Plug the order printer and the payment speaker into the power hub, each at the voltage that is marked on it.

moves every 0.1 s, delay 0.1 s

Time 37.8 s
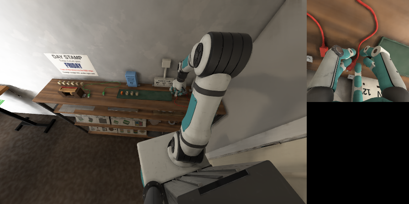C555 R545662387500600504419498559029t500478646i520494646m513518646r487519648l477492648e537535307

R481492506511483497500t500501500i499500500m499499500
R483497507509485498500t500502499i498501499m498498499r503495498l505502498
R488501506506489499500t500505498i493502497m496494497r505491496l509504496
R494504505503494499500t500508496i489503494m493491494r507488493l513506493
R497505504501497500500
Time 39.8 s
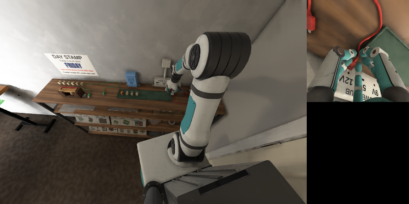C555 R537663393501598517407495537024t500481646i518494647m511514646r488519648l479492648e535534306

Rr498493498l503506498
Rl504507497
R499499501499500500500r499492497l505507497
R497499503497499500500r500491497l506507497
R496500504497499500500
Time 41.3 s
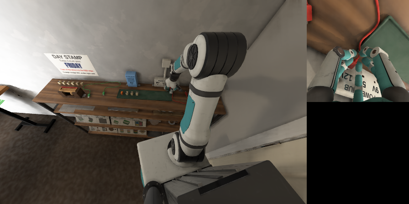C555 R535662397501598522407493535022t500481646i518494646m511514646r491517647l483491647e534534306

R501496499507500499500r496487495l505513495
R501498500505500500500r496486495l505514495
Ri500501500
Rl505515495
Rr495485495
R500498500501500500500l505516495
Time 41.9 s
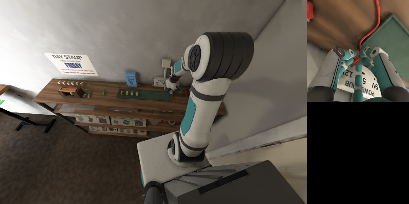C555 R535662397502596529407491535022t500481646i518494646m511514646r491517647l483492647e534533303

R501499501503500500500i499500501
R501500502507500500500r494484496l505517495
R501501504508501499500r494484495
R501500506508501499500r493483495
R500499508506500500500l504518495
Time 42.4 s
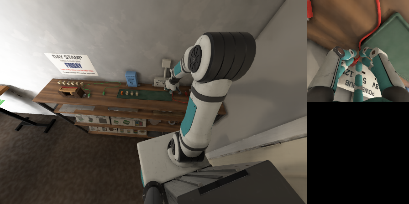C555 R535662398503593538407489535021t500481646i518494648m511514646r491517647l484492647e534533302

R500498509i499501499l503519494
R501498510r491483495
R503498511r490483495
R502498511l500520496
R500499509i497502498r488484495l499520496
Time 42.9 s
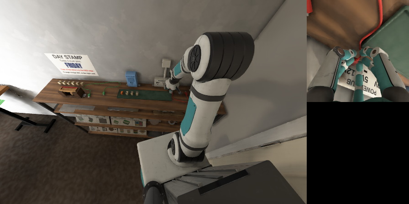C555 R535662401503592539407488534020t500481646i519494647m511514646r494516646l486491645e534533304

Ri497502498r487484496l498521496
R501499506r486484497l497521497
R501499502i496502499r485484497l497522498
R501499498i496502499l496522498
R500500496r484482496l496523497
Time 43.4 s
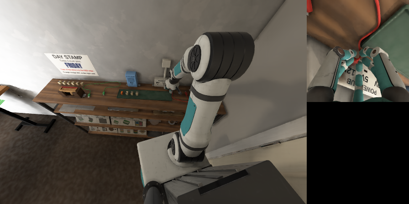C555 R535662399503592539407488534022t500481646i517494647m511514646r491517647l483492647e534533303

R500500497
R500499498l500523494
Rr489479493
R501499501i501500500r491479492l504522493
Rr492478492
Rr495482493l505518494
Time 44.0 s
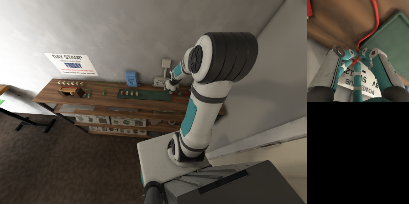C555 R535662398503592540407488534024t500481646i515495646m511514646r486518648l478493648e534532301

R501499502m499500500r502491496l505506497
R501499503t500505498i493502497m495494497r508489494l512505494
Rt500511494i485505492m490487491r512482489l520507489
Rt500515491i479507486m487483486r514477484l524510484
Rt500507495i485506489m493491492r509482488l517509488
R501499498t500492502i500501497m504505501r499496496l500504497
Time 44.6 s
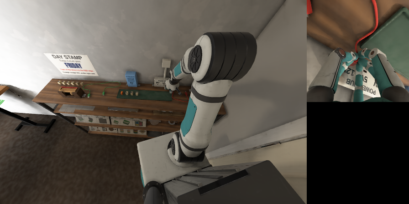C555 R535662398503592539407488534003t500491641i512495644m504505640r496513644l489492643e534533301

R501499499t500481505i514496502m513518506r489510502l485498503
R501499498t500478506i517495503m514520507r487512503l482497504
R500500498t500483505i518495504m511517506r487512504l482498504
R500501497t500497502i506499502m503505503r491506503l489501503
R501499496t500499501i503499501m502503501r496503501l495500501
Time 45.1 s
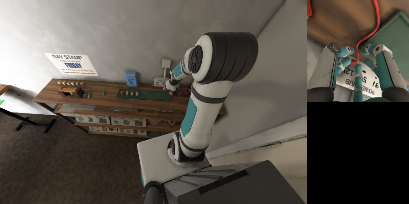C555 R535662398503592540407488534044t500469647i529491647m517524646r483524646l472490646e534532301

R501495495t500496500i504499500m503504500r497503500l496499500
R502491493502500500500t500492500i507498500m505507500r497506500l494498500
R503487491503501500500t500491500i508497500m505507500r496507500l493498500
R509483489500501499500r497505500l495498500
R516481488496500498500
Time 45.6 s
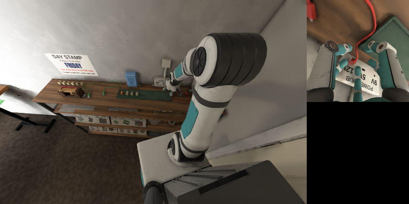C555 R536658394503591542407487535060t500462647i536488647m522531647r478531647l464489647e534530294

R528481485489500497500
R540482482482500496500
R547486482477500498500
R549493483473501500500
R544500486473500502500
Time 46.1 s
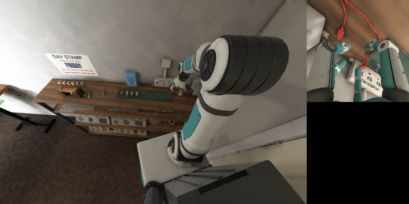C555 R554650385507599515407501536064t500460647i538487647m523532647r477532647l462488647e538531295

R535505490476499504500
R524509493481500505500
R514511496487500504500
R507510498492499502500
R503508498
